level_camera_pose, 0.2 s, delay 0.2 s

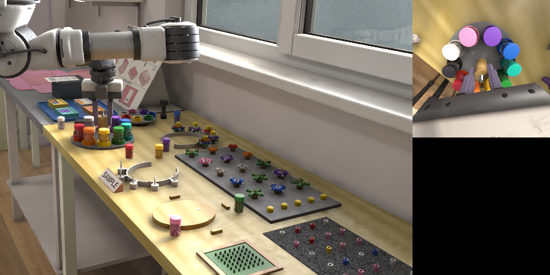R -280 431 1443, 0 100 0, 99 0 11, 27. Base. Camera 488, 2 31 95, 100 -5 0
R430608611500600500599500511027 B500500500

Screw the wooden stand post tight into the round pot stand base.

R430608611500600499569499427016
